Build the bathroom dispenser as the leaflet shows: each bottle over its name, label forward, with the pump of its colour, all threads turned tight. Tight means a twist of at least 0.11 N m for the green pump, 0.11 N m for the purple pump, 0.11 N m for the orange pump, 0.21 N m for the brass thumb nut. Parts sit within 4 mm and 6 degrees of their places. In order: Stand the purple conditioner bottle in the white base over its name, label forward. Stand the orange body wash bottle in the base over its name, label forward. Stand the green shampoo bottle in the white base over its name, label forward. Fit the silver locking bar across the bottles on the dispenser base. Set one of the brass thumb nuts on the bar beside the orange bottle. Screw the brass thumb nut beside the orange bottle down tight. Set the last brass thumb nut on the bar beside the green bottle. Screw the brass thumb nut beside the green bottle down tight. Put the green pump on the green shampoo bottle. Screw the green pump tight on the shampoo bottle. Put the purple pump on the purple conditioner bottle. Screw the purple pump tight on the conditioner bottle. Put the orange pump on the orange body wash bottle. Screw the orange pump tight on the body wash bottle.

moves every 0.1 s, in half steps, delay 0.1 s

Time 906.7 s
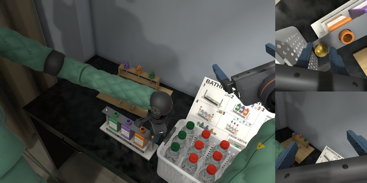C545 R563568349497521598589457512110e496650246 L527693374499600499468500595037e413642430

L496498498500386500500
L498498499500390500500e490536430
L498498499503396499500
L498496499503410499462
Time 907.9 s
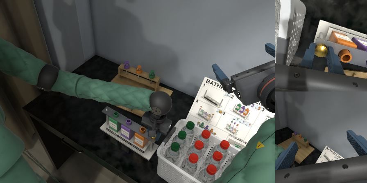C545 R563568349497521598589457512110e496650246 L527693374500600499420500560026e409650420

L497496501501624498500
L497496501501622498500e538438552
L497496501501622498500
L497496501501624498500
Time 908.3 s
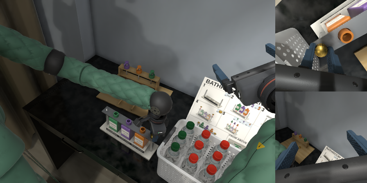C545 R563568349497521598589457512110e496650246 L526693374499600499494501600026e415639433

L497496501503624499500
L497496501503624499500e540436533
L497496501500622500500
L497496501500622500500
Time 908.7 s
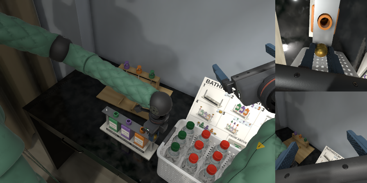C545 R563568349497521598589457512110e496650246 L527693374500600500574500568026e421627443

L497496501501624498500
L497496501501624498500
L497496501501624498500e536444512
L497496501501620498500
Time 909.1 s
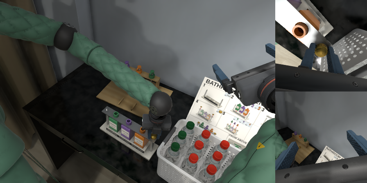C545 R563568349497521598589457512110e496650246 L527693374500600500599500487026e426616448

L497496501501608498500
L497496501501594498500
L497496501501570498500
L497496501501552498500
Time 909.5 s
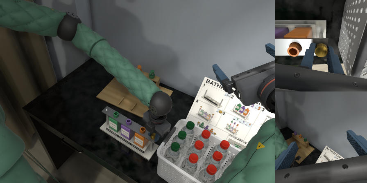C545 R563568349497521598589457512110e496650246 L527693374500600500562500421026e431607451

L497496501501540498500
L497496501501538498500
L497496501500536500500
L497496501500532500500
